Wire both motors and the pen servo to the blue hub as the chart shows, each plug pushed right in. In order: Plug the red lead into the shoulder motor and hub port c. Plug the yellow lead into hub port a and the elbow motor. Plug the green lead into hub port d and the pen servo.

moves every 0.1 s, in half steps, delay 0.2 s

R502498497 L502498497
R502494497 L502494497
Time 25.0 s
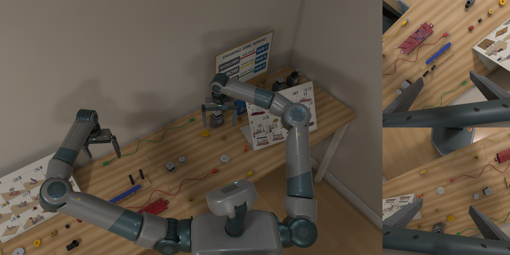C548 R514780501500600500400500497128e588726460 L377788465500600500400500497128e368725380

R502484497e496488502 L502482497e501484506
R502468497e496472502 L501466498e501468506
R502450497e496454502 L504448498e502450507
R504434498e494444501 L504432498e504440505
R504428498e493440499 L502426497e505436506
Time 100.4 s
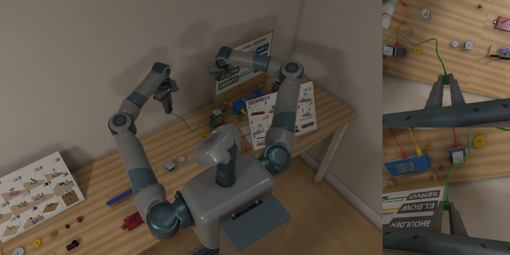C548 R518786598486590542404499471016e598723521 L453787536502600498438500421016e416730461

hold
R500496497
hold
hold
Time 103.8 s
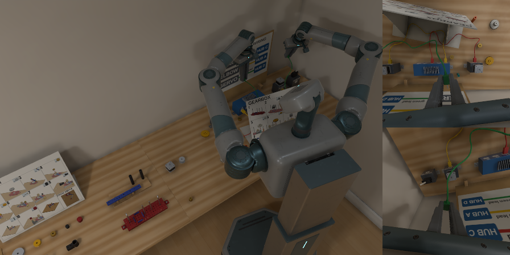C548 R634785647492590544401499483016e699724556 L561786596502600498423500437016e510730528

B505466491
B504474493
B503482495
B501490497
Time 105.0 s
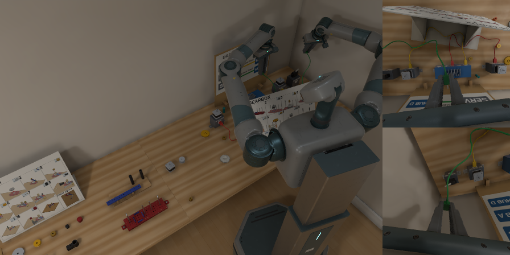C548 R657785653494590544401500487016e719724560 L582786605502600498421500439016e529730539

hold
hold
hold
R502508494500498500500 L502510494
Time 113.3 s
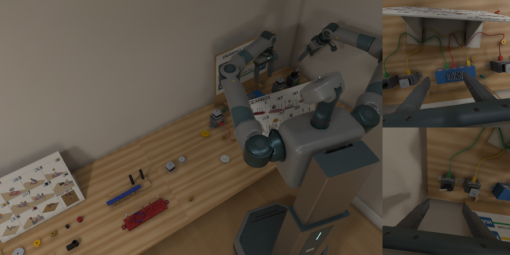C548 R657795652477590537416500446090e724731558 L585796604502600498416500446089e529735540

hold
hold
hold
hold
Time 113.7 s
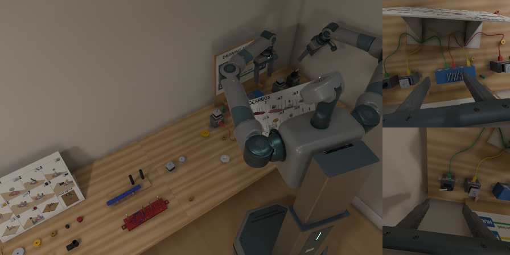C548 R657795651477590537416500446090e724731558 L584796604502600498416500446089e529735540

hold
hold
hold
hold
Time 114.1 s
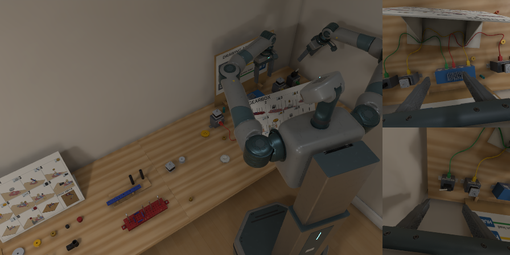C548 R657795652477590537416500446090e724731558 L584796604502600498416500446089e529735540

hold
hold
hold
hold
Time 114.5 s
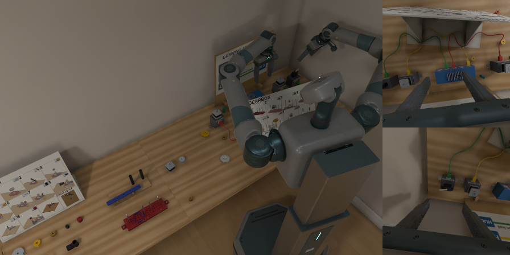C548 R657795652477590537416500446090e724731558 L584796604502600498416500446089e529735540

done
